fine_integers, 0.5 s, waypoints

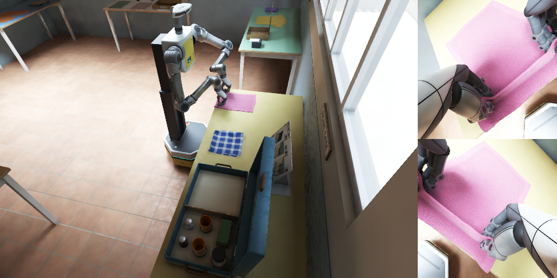R 393 -91 27, -36 -3 -93, 93 9 -36, 0, tips 18 48 132, 25 64 136, 6 60 134, -11 59 131. L 390 86 27, -36 2 -93, -93 7 36, 0, tips 18 -47 131, 25 -63 135, 6 -61 136, -11 -60 132. Base. Camera 819 -1765 1326, -22 67 -71, 96 26 -5
39325,-9092,2677,-19280,-21244,3938,0,1835,4814,13180,2475,6377,13606,594,5996,13442,-1117,5890,13145,39000,8616,2660,19498,-20984,-3813,0,1819,-4696,13144,2527,-6316,13493,645,-6119,13552,-1144,-6023,13156,0,0,0

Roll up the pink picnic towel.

39764,-9179,2477,-19944,-23632,851,2097,1504,3149,13449,2467,7031,13513,684,7017,13549,-1119,7017,13146,39579,8775,2460,20229,-23340,-875,2272,1482,-3037,13486,2458,-7067,13585,650,-7117,13533,-1147,-7114,13131,1,55,3
